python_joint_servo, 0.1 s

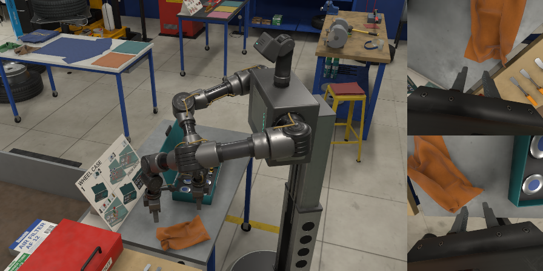R joints 82 -11 -121 91 -61 -8 24, 394 40 953, 0 0 -100, -21 -98 0, 34. L joints 83 0 -125 58 -57 12 -24, 593 90 954, 0 0 -100, -3 100 0, 34. Torso joints 933. Base. Camera 530 1337 2168, -10 -83 -54, -99 13 -2
right.servo_j([1.437, -0.195, -2.105, 1.580, -1.059, -0.135, 0.419])
right.gripper.move(0.034)
left.servo_j([1.456, -0.008, -2.179, 1.015, -0.987, 0.203, -0.418])
left.gripper.move(0.034)
torso.move(0.933)
base.move(0.000, 0.000, 0.000)

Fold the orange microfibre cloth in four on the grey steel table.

right.servo_j([1.419, -0.173, -2.099, 1.594, -1.068, -0.159, 0.235])
left.servo_j([1.443, -0.044, -2.205, 0.959, -0.972, 0.232, -0.474])
torso.move(0.932)
